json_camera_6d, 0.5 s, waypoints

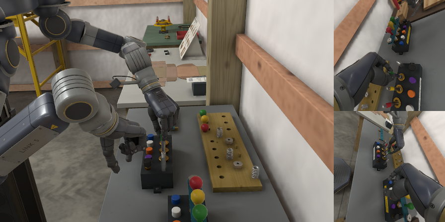R -99 114 669, 4 90 43, 48 -40 78, 17, tips 15 24 124, 15 69 125, 7 43 74, -10 40 66, -21 39 59. L -13 73 897, 8 91 41, -61 -28 74, 0, tips 17 -35 124, 18 -55 126, 6 -45 62, -11 -43 56, -22 -42 51. Base. Camera 598, -4 -90 -43
{"right": {"position": [-0.099, 0.114, 0.669], "rotation": [-0.879, -0.170, 0.446, 0.475, -0.399, 0.784], "gripper": 0.017, "thumb": [0.015, 0.024, 0.124], "index": [0.015, 0.069, 0.125], "middle": [0.007, 0.043, 0.074], "ring": [-0.010, 0.040, 0.066], "little": [-0.021, 0.039, 0.059]}, "left": {"position": [-0.013, 0.073, 0.897], "rotation": [-0.792, 0.309, -0.527, -0.605, -0.283, 0.744], "gripper": 0.000, "thumb": [0.017, -0.035, 0.124], "index": [0.018, -0.055, 0.126], "middle": [0.006, -0.045, 0.062], "ring": [-0.011, -0.043, 0.056], "little": [-0.022, -0.042, 0.051]}, "base": [0.000, 0.000, 0.000]}

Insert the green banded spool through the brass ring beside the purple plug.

{"right": {"position": [-0.099, 0.114, 0.669], "rotation": [-0.879, -0.170, 0.446, 0.475, -0.399, 0.784], "gripper": 0.017, "thumb": [0.016, 0.024, 0.124], "index": [0.015, 0.069, 0.125], "middle": [0.007, 0.043, 0.074], "ring": [-0.010, 0.040, 0.066], "little": [-0.021, 0.039, 0.059]}, "left": {"position": [-0.012, 0.090, 0.905], "rotation": [-0.792, 0.310, -0.526, -0.605, -0.283, 0.744], "gripper": 0.000, "thumb": [0.018, -0.049, 0.119], "index": [0.019, -0.040, 0.119], "middle": [0.006, -0.045, 0.062], "ring": [-0.011, -0.043, 0.056], "little": [-0.022, -0.042, 0.051]}, "base": [0.000, 0.000, 0.000]}
